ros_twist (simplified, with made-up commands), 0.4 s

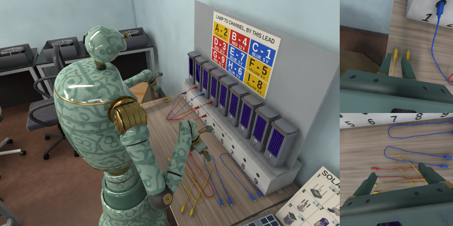R 360 -273 152, 37 1 -93, 0 -100 -1, 110. L 531 410 62, 48 -12 -87, -23 -97 1, 27. Base. Camera -108 -829 981, 38 68 -63, 85 -53 -6

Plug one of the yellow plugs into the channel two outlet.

right_twist: {linear: {x: 0.000, y: 0.000, z: 0.000}, angular: {x: 0.00, y: 0.00, z: 0.00}}
right_gripper: {position: 0.110}
left_twist: {linear: {x: 0.011, y: 0.004, z: -0.039}, angular: {x: 0.00, y: 0.00, z: 0.00}}
left_gripper: {position: 0.027}
cmd_vel: {linear: {x: 0.000, y: 0.000}, angular: {z: 0.000}}
